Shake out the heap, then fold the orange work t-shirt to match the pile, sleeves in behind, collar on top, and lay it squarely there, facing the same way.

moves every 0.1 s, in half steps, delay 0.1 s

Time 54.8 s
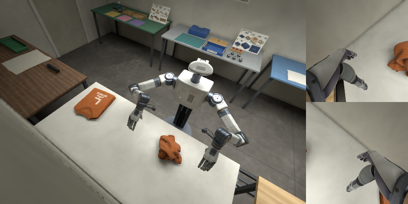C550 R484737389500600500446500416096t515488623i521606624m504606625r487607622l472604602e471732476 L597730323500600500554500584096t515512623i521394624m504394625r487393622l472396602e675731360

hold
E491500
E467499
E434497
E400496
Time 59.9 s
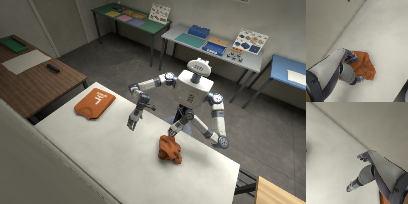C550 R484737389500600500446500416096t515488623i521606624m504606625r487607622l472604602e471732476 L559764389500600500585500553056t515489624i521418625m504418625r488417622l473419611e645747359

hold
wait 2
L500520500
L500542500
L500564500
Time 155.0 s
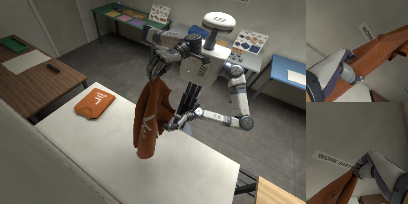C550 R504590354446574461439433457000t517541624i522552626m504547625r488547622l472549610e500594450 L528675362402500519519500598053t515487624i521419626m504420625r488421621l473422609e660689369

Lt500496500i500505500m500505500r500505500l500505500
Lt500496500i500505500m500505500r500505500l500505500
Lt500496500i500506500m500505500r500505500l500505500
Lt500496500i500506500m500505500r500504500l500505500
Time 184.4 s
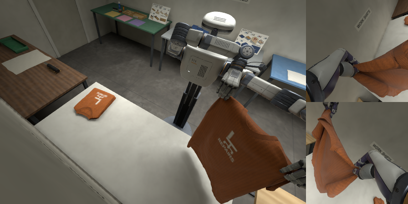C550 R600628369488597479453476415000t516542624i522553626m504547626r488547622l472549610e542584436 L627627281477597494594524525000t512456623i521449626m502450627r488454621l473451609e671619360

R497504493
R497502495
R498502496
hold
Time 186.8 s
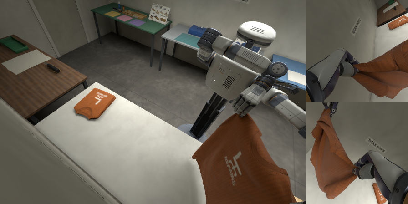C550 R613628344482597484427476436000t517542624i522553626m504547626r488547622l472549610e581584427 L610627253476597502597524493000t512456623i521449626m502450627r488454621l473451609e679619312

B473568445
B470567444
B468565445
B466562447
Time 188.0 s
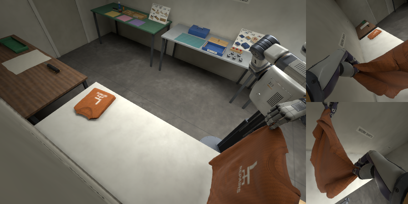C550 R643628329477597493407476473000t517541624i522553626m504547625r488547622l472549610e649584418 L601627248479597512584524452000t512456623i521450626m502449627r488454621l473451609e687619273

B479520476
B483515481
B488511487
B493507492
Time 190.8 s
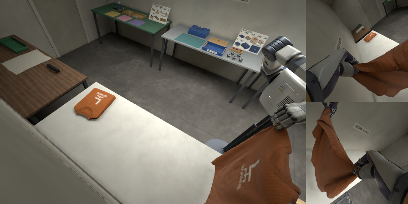C550 R649628329476597496405476482000t517541624i522553626m504547625r488547622l472549610e664584417 L600627252480597514579524444000t512456623i521450626m502449627r488454621l473451609e689619268

hold
hold
hold
hold
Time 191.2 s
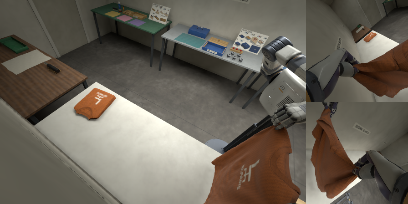C550 R649628329476597496405476482000t517541624i522553626m504547625r488547622l472549610e664584417 L600627252480597514579524444000t512456623i521450626m502449627r488454621l473451609e689619268

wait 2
R498516501e504496502 L497518503
R495532504500502500500e501498502 L494536502
R491548508 L488552502
R489554509500504500500 L484558503
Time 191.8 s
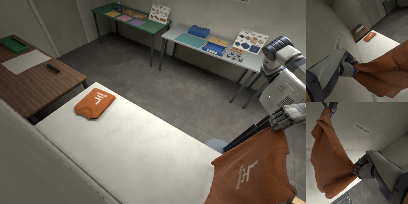C550 R648632329476597496405476483000t517541624i522553626m504547625r488547622l472549610e664584417 L599632253480597514579524444000t512456623i521450626m502449627r488454621l473451609e690621267

R484560513500504500500 L481564508500498500500
R480562513500506500500 L477566513
R475566517500508497500e468536502 L475568517499494498500
R472566520500510497500e456552502 L471568521497492497500
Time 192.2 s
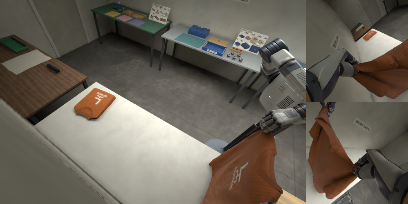C550 R645644331476597497404476486000t517541624i522553626m504547625r488547622l472549610e661587417 L595644254480597514580524445000t512456623i521450626m502449627r488454621l473451609e691628265

R466566525499510496500e444570507 L465568523497490497500
R460568527499512496500e443578512 L459568528497490497500
R454566529499512496500e450576515 L455566531497492497500
R453562530500512497500e455572518 L452562533497492497500
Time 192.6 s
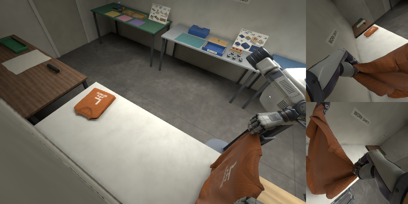C550 R638657336479598498403479493000t517542624i522553626m504547625r488547622l472549610e651599418 L588658259482598511584521450000t512456623i521450626m502449627r488454621l473451609e690633265

R452558533500510497500e464558522 L452558533499490498500
R452554533502510496500e468558524 L452554533499490498500
R452548533500510497500e470558527 L454548532499492498500
R454544532500510497500e474552529 L454540532497494497500
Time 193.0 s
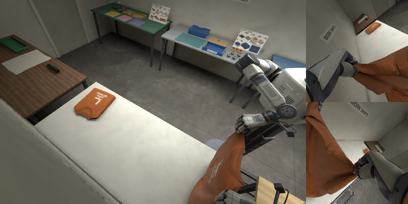C550 R629668342481598500402481499000t517542624i522553626m504547625r488547622l472549610e644612422 L579669265483598509587519455000t512456623i521450626m502449627r488454621l473451609e685637268

R455538531500508497500e479548528 L457534529497494497500
R462530526500506497500e482546522 L462528526499494498500
R477516516500504500500e488532514 L478516515
hold
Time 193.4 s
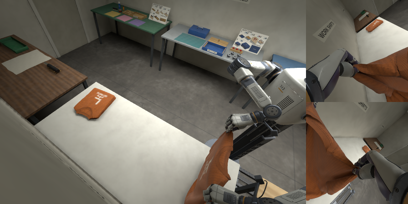C550 R620675347483599501402483504000t517542624i522553626m504547625r488547622l472549610e639622427 L571675270485599508589517458000t512456623i521450626m502449627r488454621l473451609e677639274

R502500499
hold
hold
L498500501
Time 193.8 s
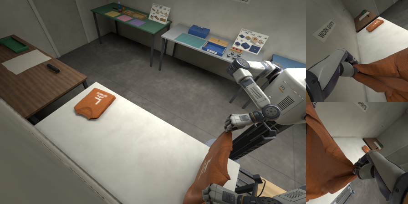C550 R620676347482598501402482505000t517542624i522553626m504547625r488547622l472549610e638624428 L571676270484598508589517459000t512456623i521450626m502449627r488454621l473451609e676639274

hold
hold
hold
hold
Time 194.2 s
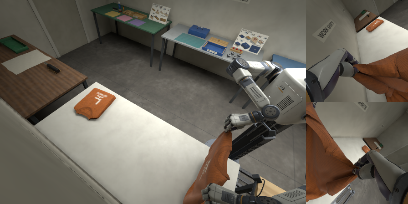C550 R620676348482598501402482505000t517542624i522553626m504547625r488547622l472549610e638624428 L570676270484599508589517459000t512456623i521450626m502449627r488454621l473451609e676639274

R501498502
hold
hold
hold
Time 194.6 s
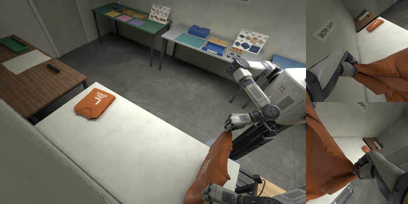C550 R620676348482598501402482505000t517542624i522553626m504547625r488547622l472549610e638624428 L570676270484598508589517459000t512456623i521450626m502449627r488454621l473451609e676639274

R500500500
hold
hold
B501498500
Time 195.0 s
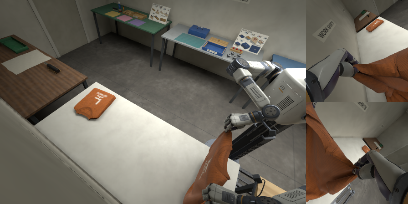C550 R620676348482598501402482505000t517542624i522553626m504547625r488547622l472549610e638624428 L570676270484598508589517459000t512456623i521450626m502449627r488454621l473451609e676639274

B508493500
B518486500
B528476500
B537469500
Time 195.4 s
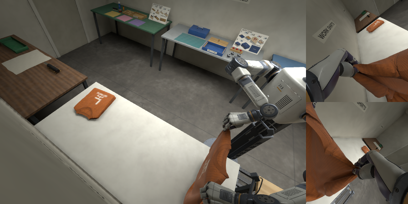C550 R616675350482598501402482505000t517542624i522553626m504547625r488547622l472549610e635624430 L567675273484598508589518459000t512456623i521450626m502449627r488454621l473451609e673639277

B544464500
B547461501
B548459501
B546461501
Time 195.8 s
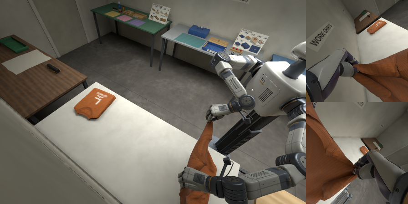C550 R593676365482598501402482505000t517542624i522553626m504547625r488547622l472549610e615624443 L544676287485599508589517459000t512456623i521450626m502449627r488454621l473451609e653639289

B542466500
B536470500
B527476500
B517486500
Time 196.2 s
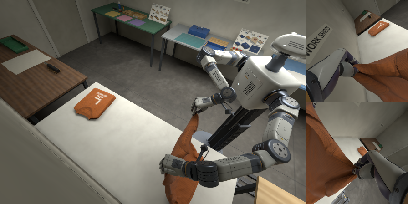C550 R574676377483598501402483504000t517542624i522553626m504547625r488547622l472549610e595624456 L525676299485599507589517459000t512456623i521450626m502449627r488454621l473451609e633639302

B507494500
hold
hold
hold
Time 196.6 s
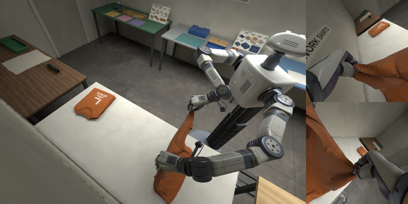C550 R572676379482598501402482504000t517542624i522553626m504547625r488547622l472549610e590624459 L522676301485599507589517459000t512456623i521450626m502449627r488454621l473451609e628639306

hold
hold
hold
hold
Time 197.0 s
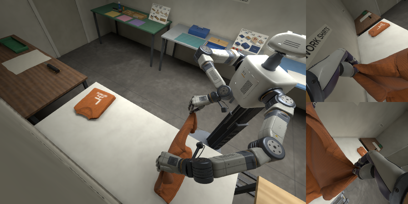C550 R572676379482598501402482504000t517542624i522553626m504547625r488547622l472549610e590624459 L522676301485599508589517459000t512456623i521450626m502449627r488454621l473451609e629639305

hold
hold
hold
hold
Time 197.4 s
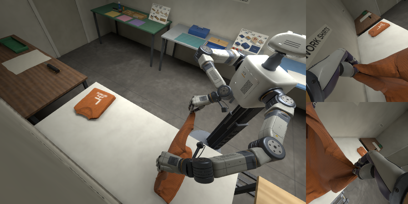C550 R572676378482598501402482504000t517542624i522553626m504547625r488547622l472549610e590624459 L523676301484598508589517459000t512456623i521450626m502449627r488454621l473451609e629639305

hold
hold
hold
hold
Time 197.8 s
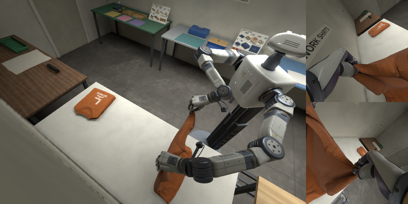C550 R572676379482598501402482504000t517542624i522553626m504547625r488547622l472549610e590624459 L522676301484599508589517459000t512456623i521450626m502449627r488454621l473451609e629639305

hold
hold
hold
L501500502
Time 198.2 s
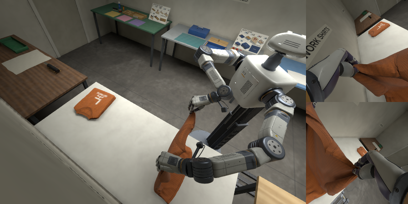C550 R572676379482598501402482504000t517542624i522553626m504547625r488547622l472549610e590624459 L523676301484598508589517459000t512456623i521450626m502449627r488454621l473451609e629639305

L501500502
hold
hold
hold
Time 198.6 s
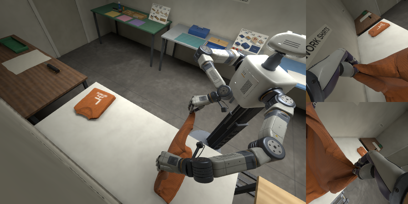C550 R572676379482598501402482504000t517542624i522553626m504547625r488547622l472549610e590624459 L523676301484598508589517459000t512456623i521450626m502449627r488454621l473451609e629639305

hold
hold
hold
hold
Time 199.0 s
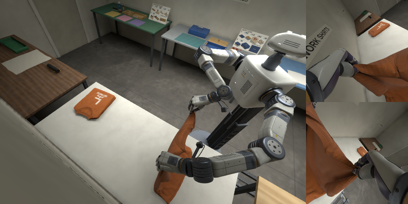C550 R572676379482598501402482504000t517542624i522553626m504547625r488547622l472549610e590624459 L523676301484598508589517459000t512456623i521450626m502449627r488454621l473451609e629639305

hold
hold
hold
hold
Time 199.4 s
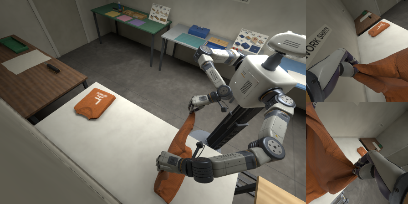C550 R572676379482598501402482504000t517542624i522553626m504547625r488547622l472549610e590624459 L523676301484598508589517459000t512456623i521450626m502449627r488454621l473451609e629639305

hold
hold
hold
hold
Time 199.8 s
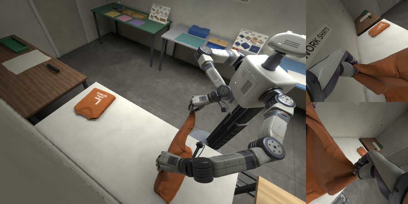C550 R572676379482598501402482504000t517542624i522553626m504547625r488547622l472549610e590624459 L523676301484598508589517459000t512456623i521450626m502449627r488454621l473451609e629639305

hold
hold
hold
hold
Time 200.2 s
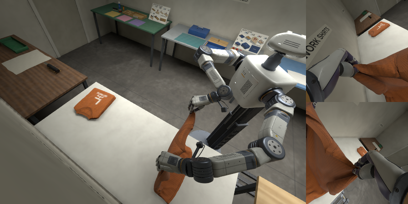C550 R572676379482598501402482504000t517542624i522553626m504547625r488547622l472549610e590624459 L523676301484598508589517459000t512456623i521450626m502449627r488454621l473451609e629639305

hold
hold
hold
hold
